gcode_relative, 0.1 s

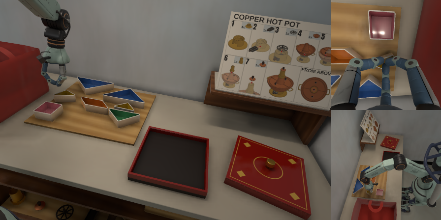R 500 153 114, -17 7 -98, 43 90 -1, 3, tips 0 -13 142, 7 4 140, -7 4 140. Base. Camera -145 -414 528, 82 13 -55, 22 -97 10

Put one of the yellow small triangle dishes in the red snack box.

G91 G1 X8.9 Y7.4 Z-6.3 A-0.8 B-2.2 C1.0 S30.3
